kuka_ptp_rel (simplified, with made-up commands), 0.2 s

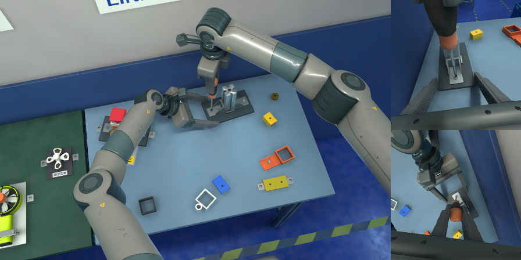R joints 79 -4 -69 50 -112 99 -8, 734 59 187, 0 0 -100, 85 -53 0, 27. L joints 62 27 -80 59 -62 51 -74, 735 67 19, 8 -74 -67, -99 -11 0, 94. Torso joints 763. Base. Camera 154 213 1123, 43 -7 -90, -22 -98 -3

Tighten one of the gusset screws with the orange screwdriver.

R: PTP_REL {A1 0.83, A2 0.32, A3 -2.11, A4 0.10, A5 2.02, A6 -0.77, A7 -22.62}
R: GRIP(16.6)
L: GRIP(87.9)
